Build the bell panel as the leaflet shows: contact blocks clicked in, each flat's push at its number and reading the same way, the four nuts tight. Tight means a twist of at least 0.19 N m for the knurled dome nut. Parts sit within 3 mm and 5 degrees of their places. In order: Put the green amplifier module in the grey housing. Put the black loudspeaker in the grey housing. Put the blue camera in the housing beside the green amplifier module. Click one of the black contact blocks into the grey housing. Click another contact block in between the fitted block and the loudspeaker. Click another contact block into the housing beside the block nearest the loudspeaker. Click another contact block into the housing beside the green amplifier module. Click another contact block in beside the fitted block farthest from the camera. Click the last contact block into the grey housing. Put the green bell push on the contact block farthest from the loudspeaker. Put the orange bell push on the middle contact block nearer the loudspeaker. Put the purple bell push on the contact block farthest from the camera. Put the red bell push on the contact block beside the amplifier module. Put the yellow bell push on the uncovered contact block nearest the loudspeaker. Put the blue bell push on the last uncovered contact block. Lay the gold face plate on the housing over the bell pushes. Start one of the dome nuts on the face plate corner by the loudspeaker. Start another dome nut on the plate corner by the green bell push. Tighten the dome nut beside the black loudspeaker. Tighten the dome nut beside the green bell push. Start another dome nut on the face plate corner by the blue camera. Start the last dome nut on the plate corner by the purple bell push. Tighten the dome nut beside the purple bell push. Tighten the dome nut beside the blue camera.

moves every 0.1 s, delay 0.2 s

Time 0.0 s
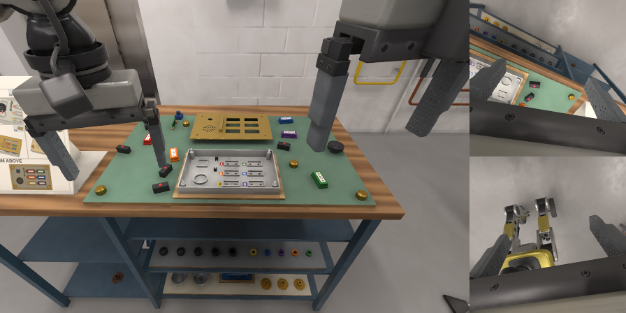C538 R533532298500600500597500524110e597477265 L456554309500600500403500476110e396513271 E487539

hold
R500497500 L500497500
R500491500e500491500 L500491500e500491500
R500485500e500484500 L500485500e500484500
R500485500e500483501 L500485500e500483500
R500491500e500490500 L500491500e500490500
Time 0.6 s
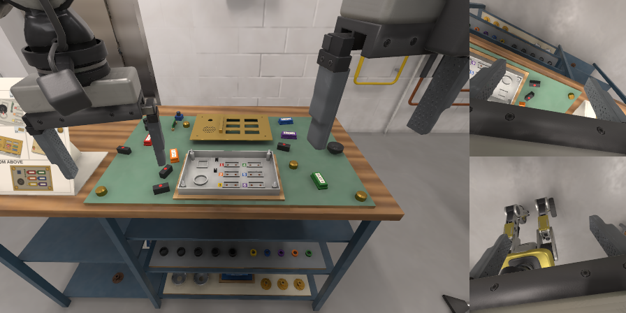C538 R532532298500600500597500524110e597478265 L456553309500600500403500476110e396514271 E487539

hold
hold
hold
hold
E503500
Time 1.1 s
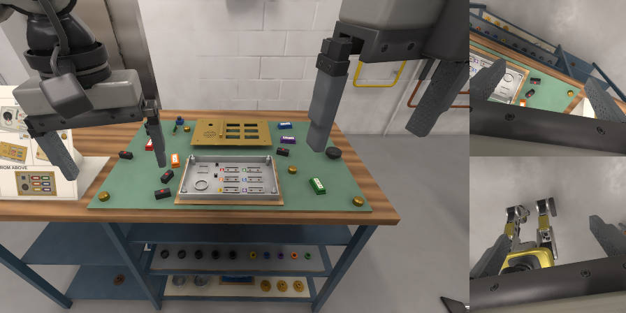C538 R533532298500600500597500524110e597477265 L456554309500600500403500476110e396513271 E487539

E519500
E548500
E583500
E613500
E633500
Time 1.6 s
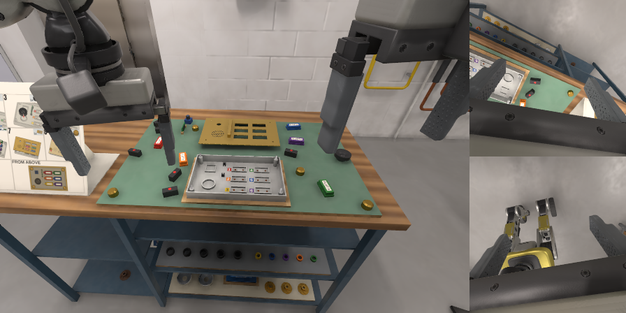C538 R537532296500600500599500517110e599477258 L462554312500600500402500483110e399513278 E491539

E638500
E629500
E606500
E572500
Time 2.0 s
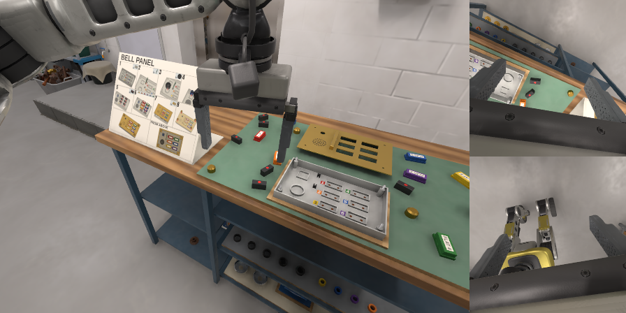C538 R565532268500600500594500466110e601477205 L508554319500600500406500534110e437513321 E521539

hold
hold
hold
hold
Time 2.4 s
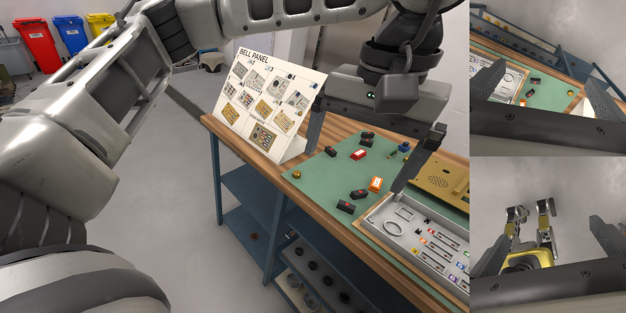C538 R575532241500600500575500434110e585477169 L540554310500600500425500566110e475513337 E542539

hold
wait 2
E490503
E465512
E431523
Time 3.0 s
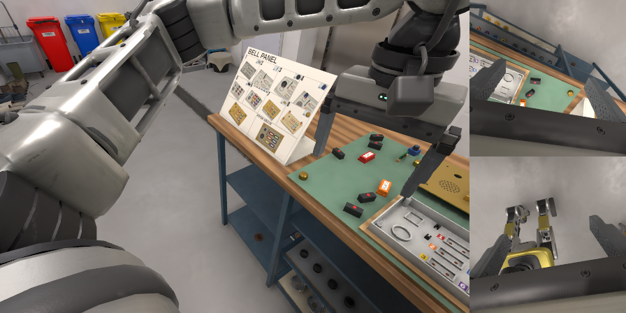C538 R575532240500600500574500433110e584477168 L542554309500600500426500567110e477513337 E543539

E400534
E381541
E379542
E395536
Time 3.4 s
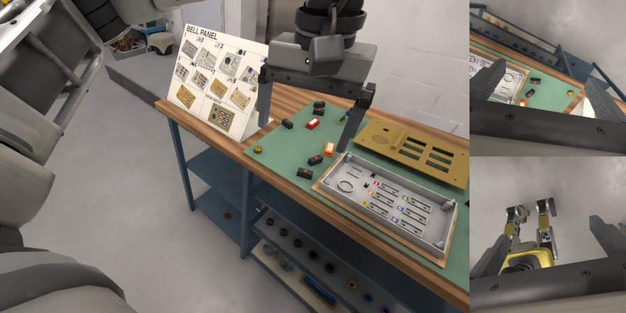C544 R569530262500600500590500457110e598475196 L516551319500600500410500543110e446511327 E526544

E427525
hold
hold
hold
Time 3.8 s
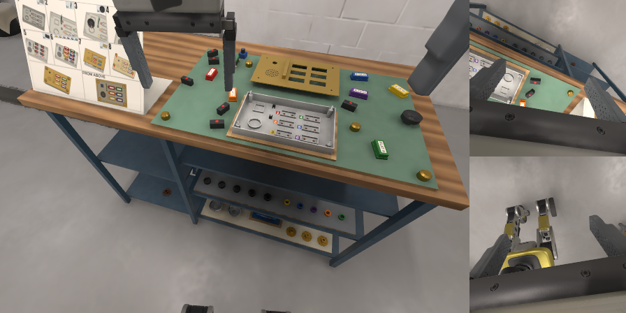C552 R549527290500600500600500498110e603472242 L478549320500600500400500501110e410508299 E502553

hold
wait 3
B504500500
B513500500
B527500500
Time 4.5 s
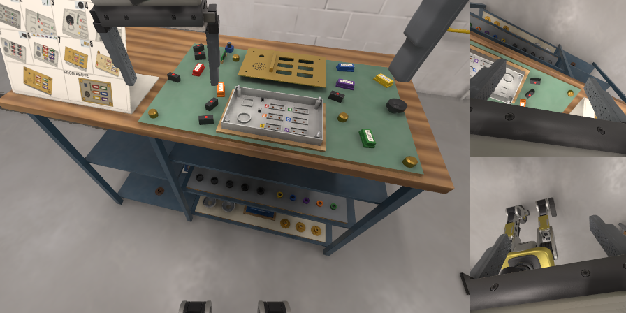C553 R547527292500600500600500502110e602472246 L475548320500600500400500498110e408508296 E500553

B540500500
B551500500
B558500500
B563500500
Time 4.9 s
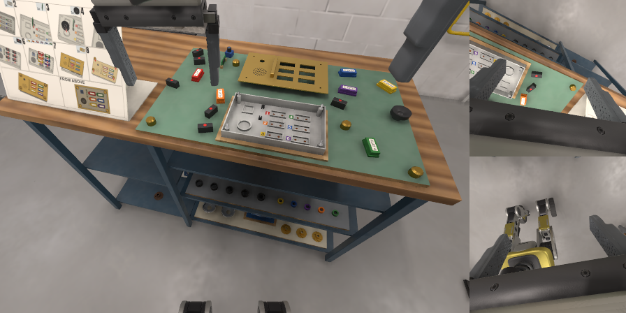C553 R547527292500600500600500502110e602472246 L475548320500600500400500498110e408508296 E500553

B564500500
B562500500
B557500500
B550500499
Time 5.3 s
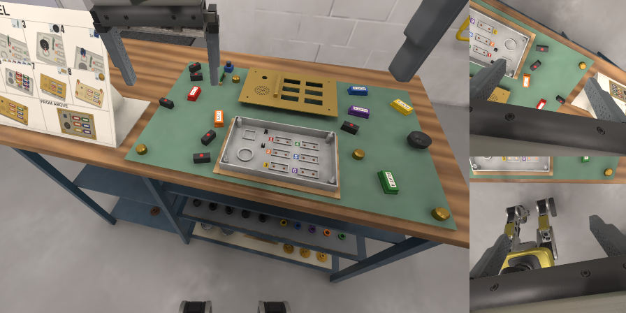C553 R547527292500600500600500502110e602472246 L475548320500600500400500498110e408508296 E500553

B540500499
B527500500
B513500500
B503500495
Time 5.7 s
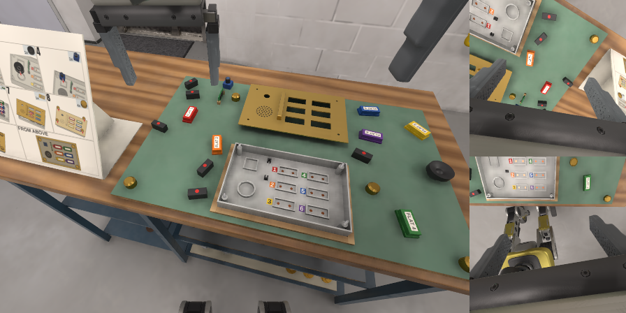C553 R547527292500600500600500502110e602472245 L475549320500600500400500498110e408508295 E500553

B499500481
R501500499 B499500463
B500500447
L502500500 B501500438
